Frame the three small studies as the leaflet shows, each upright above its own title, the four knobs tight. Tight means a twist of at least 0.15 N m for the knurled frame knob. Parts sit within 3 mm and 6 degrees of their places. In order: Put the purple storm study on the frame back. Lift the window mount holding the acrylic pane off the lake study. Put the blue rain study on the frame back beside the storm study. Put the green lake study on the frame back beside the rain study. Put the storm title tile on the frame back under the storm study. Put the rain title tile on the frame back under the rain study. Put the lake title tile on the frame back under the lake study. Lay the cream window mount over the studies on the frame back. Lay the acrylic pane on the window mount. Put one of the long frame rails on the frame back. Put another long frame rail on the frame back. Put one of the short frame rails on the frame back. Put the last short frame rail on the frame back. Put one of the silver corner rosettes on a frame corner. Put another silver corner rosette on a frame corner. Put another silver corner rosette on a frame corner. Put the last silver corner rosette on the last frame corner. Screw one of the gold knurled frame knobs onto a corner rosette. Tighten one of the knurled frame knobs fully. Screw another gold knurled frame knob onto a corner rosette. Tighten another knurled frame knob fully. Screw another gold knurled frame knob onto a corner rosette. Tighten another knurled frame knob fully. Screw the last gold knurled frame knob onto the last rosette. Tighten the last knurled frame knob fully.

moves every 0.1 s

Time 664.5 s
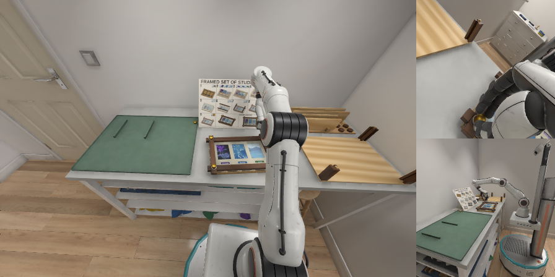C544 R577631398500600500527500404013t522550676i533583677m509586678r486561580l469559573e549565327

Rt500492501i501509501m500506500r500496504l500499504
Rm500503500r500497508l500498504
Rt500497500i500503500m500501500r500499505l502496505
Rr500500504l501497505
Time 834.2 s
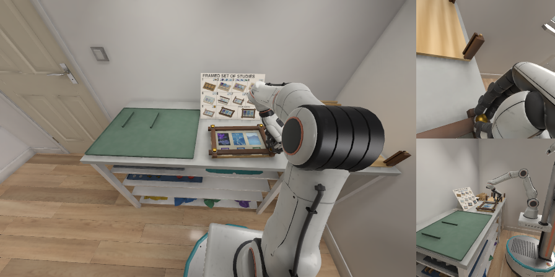C544 R581634373500600500573500432010t521548676i534578678m509582678r486561579l469560572e543540294

Rt502515495i498492497m499488494
Rt500505499i499497499m500496498
Rt500499500i500501500m500501500
Rt500498500i500501500m500501500
Rt500498500i500501500m500501500
Rt500497500i499501499m500501499
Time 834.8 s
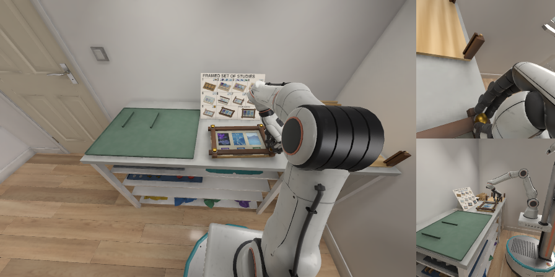C544 R581634373500600500573500432016t521547676i534582679m509586679r486561579l469560572e543540294

Rt500494500i499506499m500505499r500499502l500499502
Rt500496500i500509499m500505499r500500505
Rt500499500i500509499r500498505l501497507
Ri500504500m500501500r500497509l502496506
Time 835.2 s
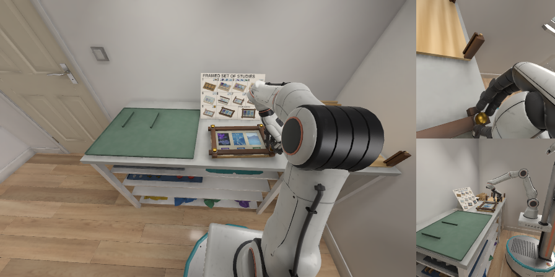C544 R581634373500600500573500432027t521542676i534591677m509591678r486560584l468558575e544540294

Ri500500501m500499500l501498507
R500500497t500500501r500501505l501500505
R499500496t500502500i500499500m500498500r500500504l501500505
Rt500504500i500494499m500495500r500499503
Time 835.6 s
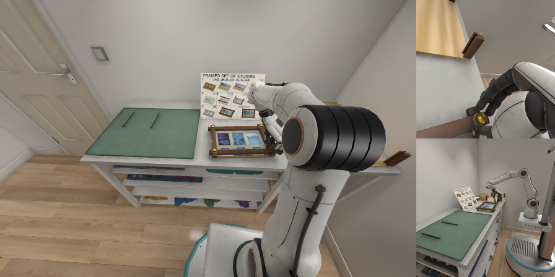C544 R580634373500600500573500432026t521543677i534591678m509590678r486559592l470556583e543539294

Rt500505500i500494500
Rm500495500
Rt500503500i500495500m500495500
Rt500504500i499500500m500495500
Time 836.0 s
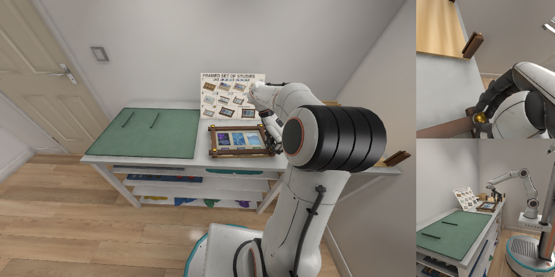C544 R580634373500600500573500432015t521547677i534585678m509584678r486557594l470555585e543539294

Rt500499500m500495500
Rt501508497i499495498m500497498r500500499l500501498
Rt501515495i499490497m499495496r500500496l501500496
Rt501517495i499489497m499494496r500500496l501501496
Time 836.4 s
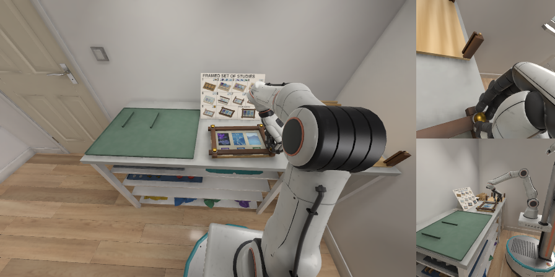C544 R580634373500600500573500432012t521549676i534584678m509581677r486557591l470555582e543539294

R500499499500503500500i498491497r500500496l501501496
R501499499500521500500i498491497r500500496l501501496
R501500498500540500500i498490497r500501496
R501500498500550500500t503517494r500501496l500501497
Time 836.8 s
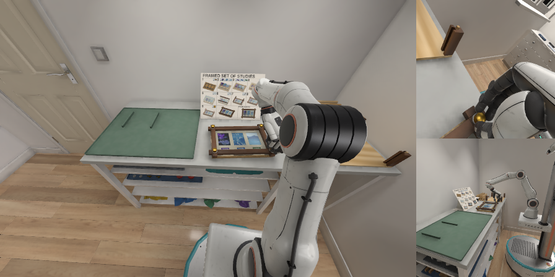C544 R580634373501600501541500409011t520549676i534583678m508580676r486557586l470557578e546543300

R501500498500548500500t503520493i498489496m500494498r500501496l500501497
R501500498500530501500t504522493i497488496r500501496l500501497
R501500498500511501500r499501496l500501497
Rt505523492r499501497
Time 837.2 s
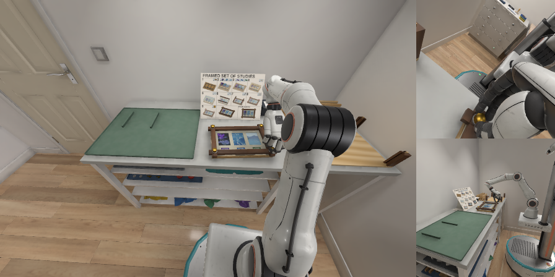C544 R580634373500600500505500400010t520549676i534583678m509579676r486558581l469558574e551548308

Ri498489496r499502498l500501498
R500500497500503500500
R500500497500521500500
R501501497500540500500
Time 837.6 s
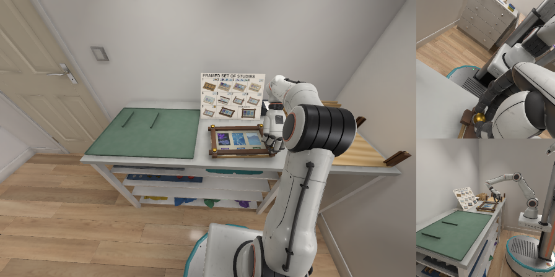C544 R580634373501600501484501401010t520549676i534583678m509579676r486560580l469559572e553549309

R501501497500549500500
R501500497500547501500
R500500497500531501500
R500500497501511501500
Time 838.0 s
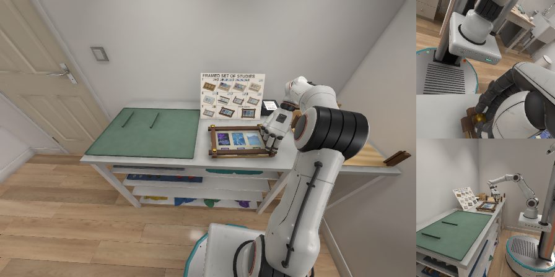C544 R580634373501600499435500424010t519549676i534582678m509579676r486560580l469559572e560550309

R500500496501502501500
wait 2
Rt507523492r500502499
Rt504513496i499494498m500497499r500501500
Rt500501500i500499500m500499500r500499500
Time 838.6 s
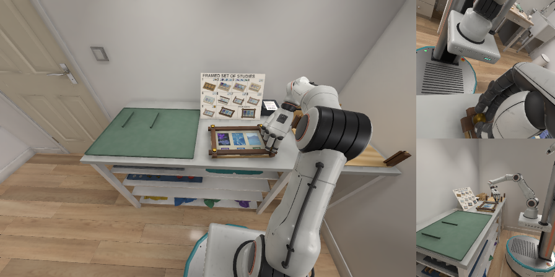C544 R580634373500600500435500424011t519548676i534582678m509579676r486561580l469559572e560550308

Rt500499500i500501500m500501500r500499500
R500500498t500499500i500502500m500502500
Rt500499500i500503500m500503500
Rt501499499i500503500m500503500
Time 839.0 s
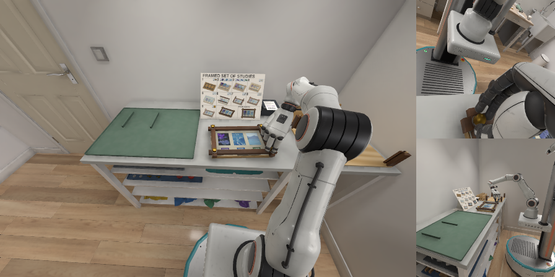C544 R580634373500600500435500424016t518545676i534584678m509581677r486560580l469559572e560550308

Rt502496499i500506500m500508500r500498503l500499502
Rt503496500m500507501r500498509l501497508
Rm500506501l500499506
Rt501500501i499501500l500499503
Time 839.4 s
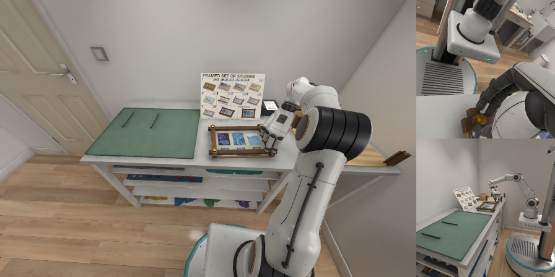C544 R580634372500600500435500424027t521541676i534590678m509589677r486558588l469557579e560550308

Rr500500503l500500502
R501498499t500502500r500500503l501500502
R501497499500491500500r500500503l501500502
R501498499500472500500r500500503l501500502
R499499499500456500500l500500502
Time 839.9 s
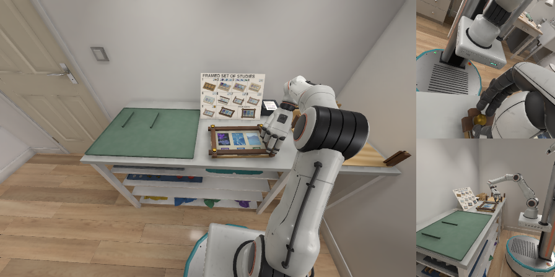C544 R581633372499600501450500413026t521543677i533590678m509590677r486558592l469557581e558550309

R499499500500449499500r500499502l500500502
R499499500499446499500l500499502
R499499499499446499500
R499499499499446499500l501499501
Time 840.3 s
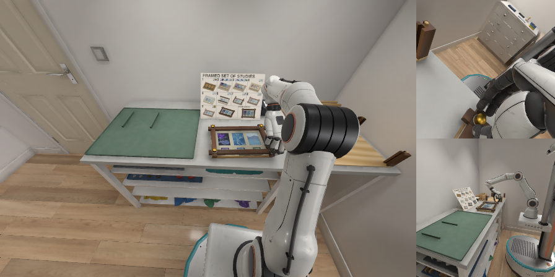C544 R581634372499600501526501403026t521543676i533590678m509590677r486557594l469556584e549545304

R499498500499446499500
R499498500500446499500
R499498499500447499500
R499498499500446499500
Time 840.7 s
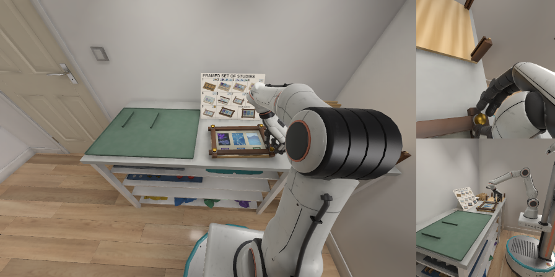C544 R581634372499600500588500452026t521543676i533590678m509590677r486557594l470555584e542537287

R499498499501447500500
R499498499501453500500
R499499499501472499500
R499501499
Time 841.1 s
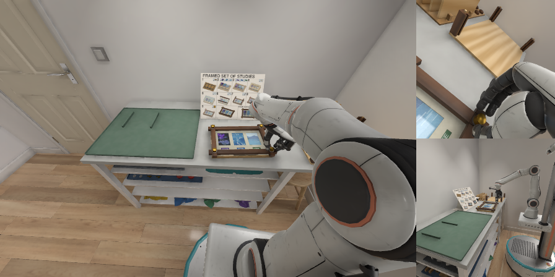C544 R581633373500600499599500512026t521543676i533590678m509590677r486557594l470555584e541533268

R500501499502499500500
hold
hold
hold
hold
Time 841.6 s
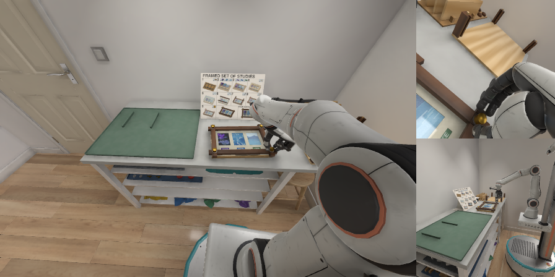C544 R581634372500600501599500515026t521543676i533590678m509590677r486557594l470555584e541532267

hold
Rt500505500i500496500m500496500
hold
Ri500496500m500496500
Rt500504500i500496500m500496500
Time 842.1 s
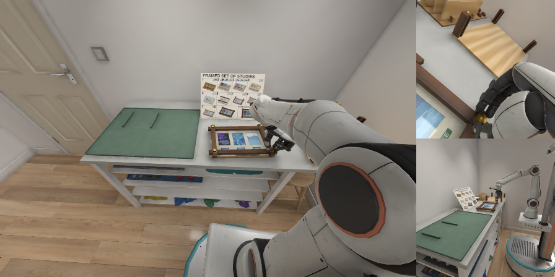C544 R581634372500600501599500515017t521547677i533586678m508586678r486557594l470555584e541532267

Rt500504500i500496500m500496500
Rt500499500i500496500m500496500
Rt500505498i500498499m500498499
Rt501514496i499495498m500495497r500501497l500501498
Rt502523493i498492497m500491496r500500496l501500496
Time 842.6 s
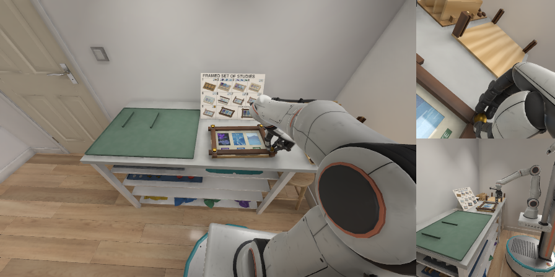C544 R581634372500600501599500515013t521549676i534583678m509584678r486557593l470556584e541532267

Rt503524492i498490496m500490495r500500496l501501496
R501499500500513500500r500500496l501501496
R501500500500534500500m499489495r500500496l501501497
R501500500500547500500i498490497r500500496l500501497
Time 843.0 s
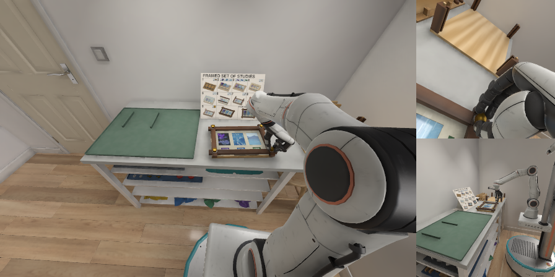C544 R581634372500600501598500482011t521550676i534583677m509583677r486557587l470557578e541533274

R501500500499551500500m499490496r500501496l500501497
R501500499499538500500
R501501499499517500500r500501496l500501497
hold
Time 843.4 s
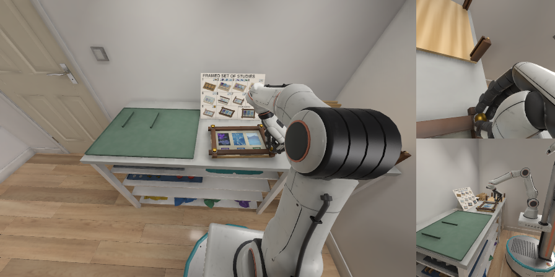C544 R581634373500600501581500442010t521550676i534583678m508582677r486558583l470558574e543538290

Rr499501497l500501497
hold
R501500498500514500500r499502498
R501500498500534500500
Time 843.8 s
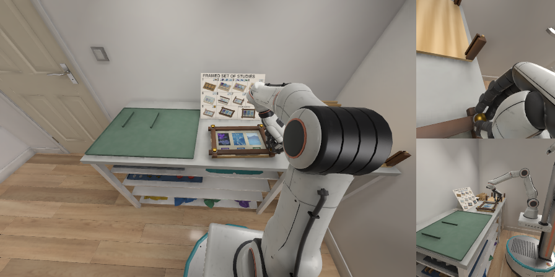C544 R581634373500600501572500431010t522550676i534582678m508582677r486559580l469559572e543539292

R502501498500547500500
R501501498500552500500m500492497r500502499
R501501498500539501500
R501501498499518501500
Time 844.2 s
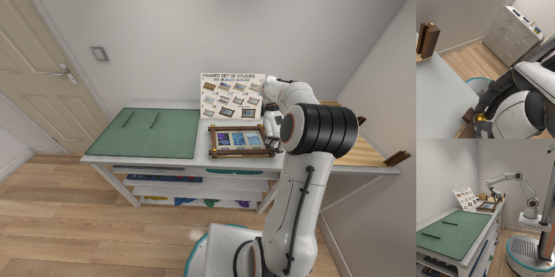C544 R581634373501600501519501402010t520550676i534582678m508582677r486561579l469559572e549546305

hold
hold
R500501497500521501500
R500501497501543500500
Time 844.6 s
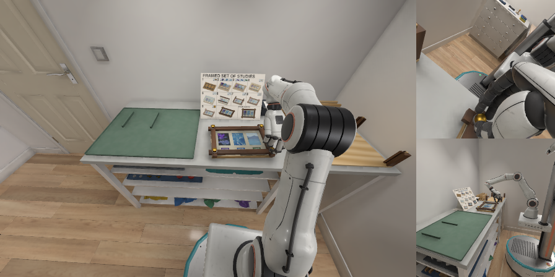C544 R581634373501600500497500400010t520550676i534582678m508582677r486561579l469559572e551548308

R500502497500551500500
R500501497500548501500
R499501498500531502500
hold
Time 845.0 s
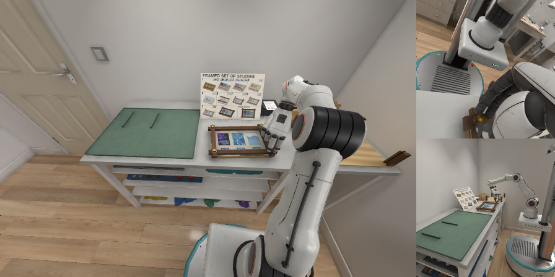C544 R581633373500600500445500417010t517550676i533580677m508583678r486561579l469559572e559551309

Rt509523492m500490495
hold
Rt507517495i499494498m500492497
Rt502506498i499498499m500497499
Rt499500500i500501500m499501500
Rt500499500i500501500m499501500
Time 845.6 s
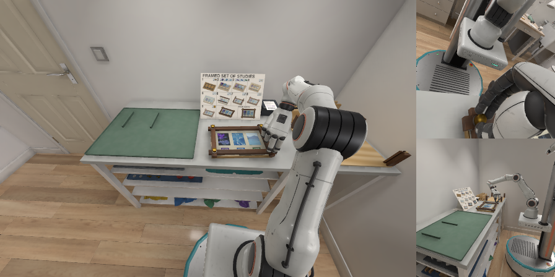C544 R581633373500600500445500417013t517548676i534581677m509583677r486561579l469559572e559550309

Rt500499500i500502500m500502500
Rt500499500i500502500m500503501
Rt501496499i500506500m500505500r500499502l500499502
Rt503496500i500507500
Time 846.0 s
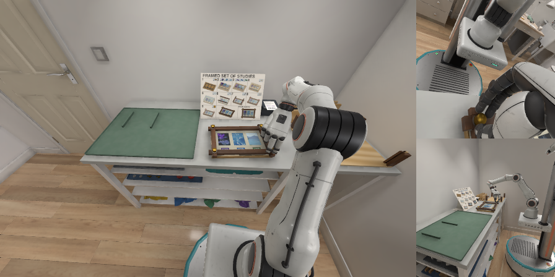C544 R581634372500600500445500417019t517545676i534585677m508587678r486561580l469559572e559550309

Rt504496500m500503500r500497508l500499506
Rt503499501i500502501r500498506l502496506
Rr500496506l501498508
R500498499r500498505l501499506
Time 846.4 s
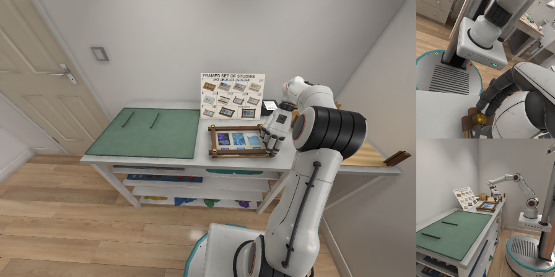C544 R581634372500600500445500417026t521542677i534590678m508590678r486557588l470555580e559550309

R499497499501497499500m501500500
R499498499501479499500r500500503l500500502
R500499499500459500500r500501502
R499499500499450500500r500501502
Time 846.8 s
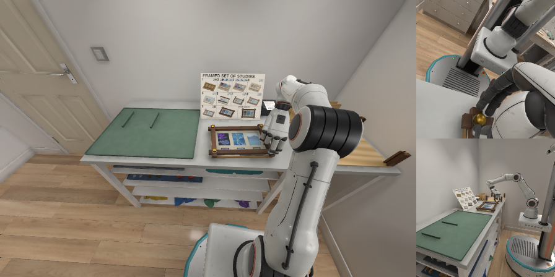C544 R581634372500600501472501404026t521543677i534590678m509590678r486556592l469556584e555549309

R499498500499449499500r500501502
R499498500499449499500
R500498500499449499500
R500498499500448499500
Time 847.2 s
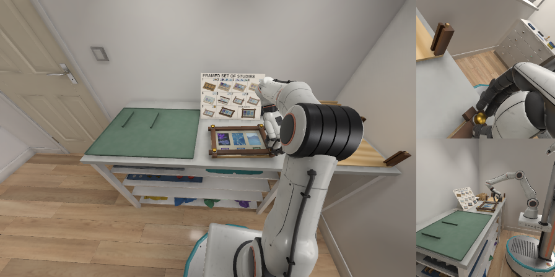C544 R581634372499600500547501412026t521543677i534590678m509590678r486557594l469556584e546543301

R499498499500449499500
R499498500500449499500
R499498500500452500500
R499499499501470500500
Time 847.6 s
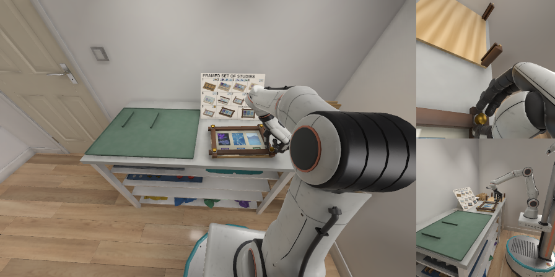C544 R581634373499600499595500467026t521543677i534590678m509590678r486557594l469556584e542535282

R499500499501489499500
hold
R500500499
hold
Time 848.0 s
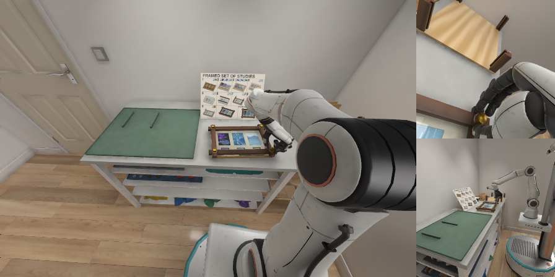C544 R580634372500600500597500477026t521543677i534590678m509590678r486557594l469556584e541534279

hold
Rt500504500i500496500m500497500
Rt500506500i500494500m500495500
Rt500506500i500494500
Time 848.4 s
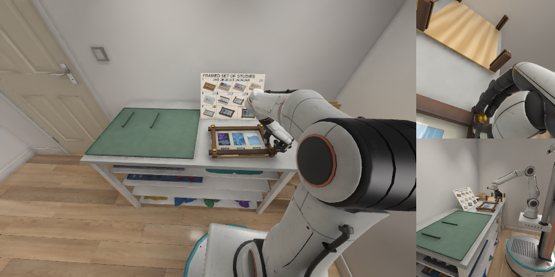C544 R580634372500600500597500477017t521547677i534585678m509586678r486557594l469556584e541534279

Rt500505500i500494500m500495500
Rt500502500i500494500m499500500
Rt501508497i499495498m499496498r500500499l501500499
Rt502517494i498493496m499492496r500500496l501501496
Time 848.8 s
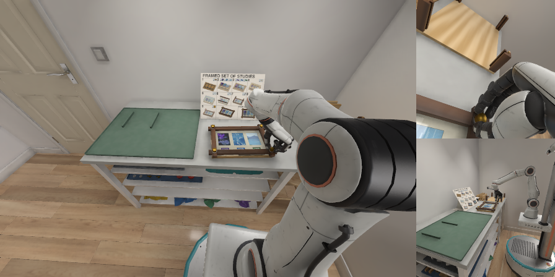C544 R580634372500600500597500477013t521549677i534582678m509585678r486557593l470556584e541534279

Rt502518494i498493496
R500499499500504500500t502516495r500500496l501501496
R501499499500522500500i498492497r500500496l501501497
R501499499500540500500i498491497r500500496l501501497
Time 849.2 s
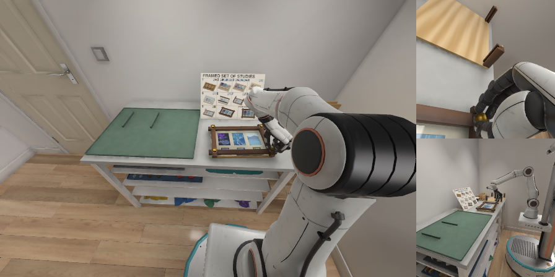C544 R580634373500600501590500456011t520550676i534582677m508584677r486557587l470557578e542536283

R501499499500549500500t502517494m500493497r500501496l500501497
R501500498500548500500t505520493i498491497m500491496r500501496l500501497
R501501498499531501500t506521493i497490497m500490496r499501496l500501497
R500502498499512501500t506519494m500491496r499501496l500501497
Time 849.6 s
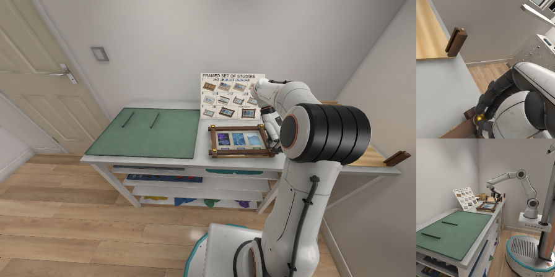C544 R581633373501600501553500415006t518554675i533580677m509583677r486558583l470559574e545542299

Rt506512496i498494498m500494497r499502498
Rt506507498i499497499m500496498l500499500
Rt504502500i500498500m500498499r500501501l501499501
Rt501501500i500499500m500499500r500499500l500500501
Rt499500500i499500500m500501500l500501500
Rt500499500i499501500m500502500
Rt500498500i500502500m500503500
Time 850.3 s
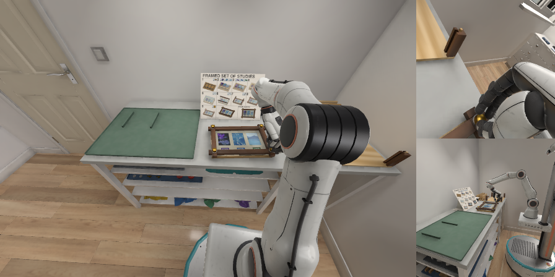C544 R581633373501600501553500415008t518553675i533580677m509584677r486558581l469559574e545542300

Rt501497500i500503500m500503500
Rt501494500i500508500m500506500r500500502l501499501
Rt502491502i500509501m500504501r500500505l501497504
Rt503491502i500508501r500499505l500499503
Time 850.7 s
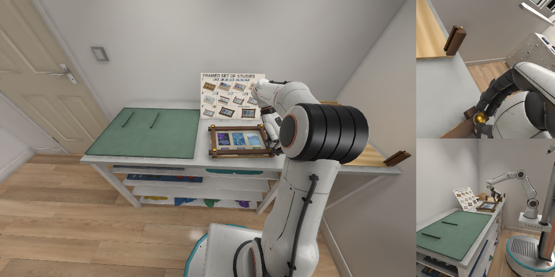C544 R580634372500600500553500415022t519545676i533589678m509590677r486558585l469557577e545542300

Ri500503501m500501501l501497505
Rt501498500r500500503l501497504
R500499497t500501500i500499500r500500503l501498504
R501499496t500504500i500496499m500497500r500500506l500501505
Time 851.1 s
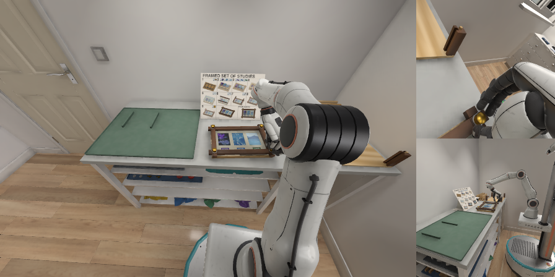C544 R580634372500600500553500415026t521542676i533591678m509590678r486557589l470554582e545542300

Rt500505500i500494499m500495500r500500505
Ri500495500m500495500
Rt500499500i500496500m500495500
Ri500496500m500495500l501500500
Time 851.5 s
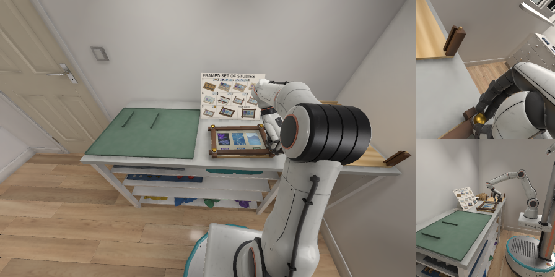C544 R581634372500600500553500415018t521545677i533585678m509584678r486557593l469556585e545542299

Ri500495500m500495500
Rm500495500
Ri500501500m500495500
Rt501505499i500498499m500498499
Rt501514497i499493498m499495497r500500497l500500497
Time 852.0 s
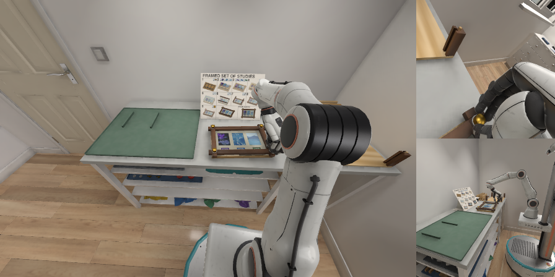C544 R581634372500600500553500415014t521545676i534582678m509579678r486557593l470556585e545542299

Rt502521494i498489497m499491495r500500496l501500496
Rt501516495i498492497m499493496r500500496
R500500499500503500500t502516496i498491497m500492497r500500496l501501496
R500500498500521500500i498490497r500500496
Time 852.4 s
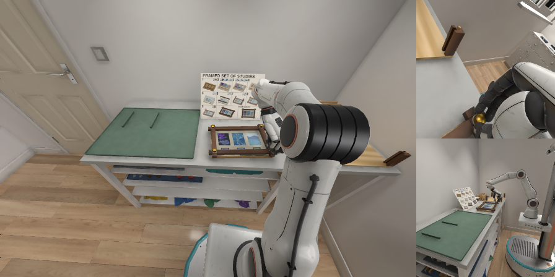C544 R581634372500600500549500413011t521547676i534581678m509577677r486557588l470556579e546542300

R500500498500541500500m500493497r500501496l501501497
R501501499500550500500t503519494i498490496m499493496r500501496l500501497
R501501499500548500500t505521493i498490496m499491495r500501496l500501497
R501500498500530501500t509523493i498489496r499501496l500501497
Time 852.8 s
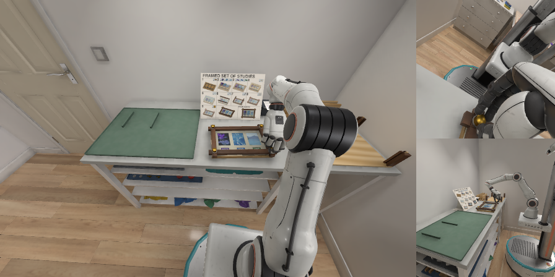C544 R580634372501600500489500401009t515548676i534579677m508578677r486558584l470558576e553549308

R501500498500511501500t511522493m500490495r499501497l500501497
Rt513522493r499502498
Rr500502498l500501498
Rt510517495i497492497m499492497r500501499l500501499
Rt503506499i499497499m499497499r500499500l500500501
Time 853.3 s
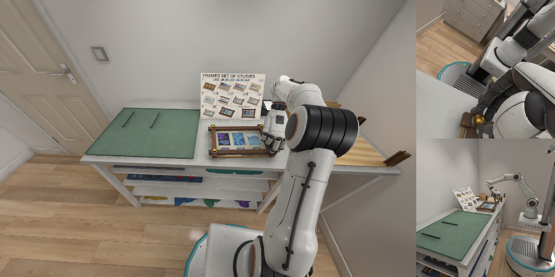C544 R580634372500600500480500402009t515548676i534579678m509577677r486560580l469559572e554549309

Rt499500500i500501500m500501500r500499501
Rt500499500m500502500
Rt501499500i500502500m500502500
Rt501498500i500502500m500502500
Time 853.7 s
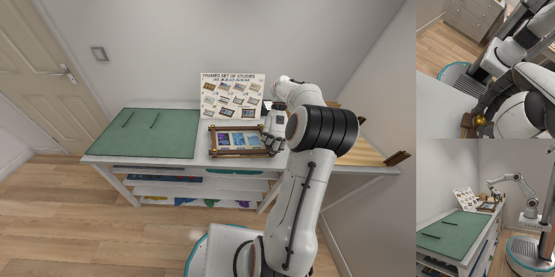C544 R580634372500600500480500402014t513545676i534581678m509580678r486559581l469559574e554549309

Rt503495500i500507500m500507500r500499502l501499501
Rt506494500i500509500m500512500r500500505l500500504
Rt506496500m500509500r500499505l501498507
Rt504500500m500504500l500499505
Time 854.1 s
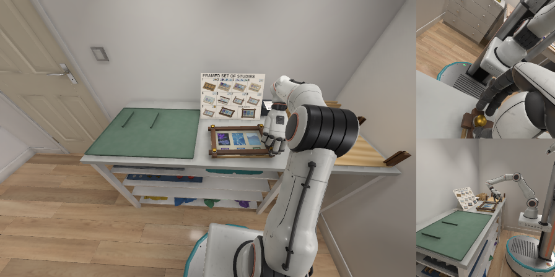C544 R581634372500600500480500402029t520539676i534590678m509591677r486558586l469557579e554549309

Rt502503500i499501500r500500503
R500499500r500500503l500500502
R500499501i500498500m500498500r500499507l501498505
Rt501503500i500496500m500496500
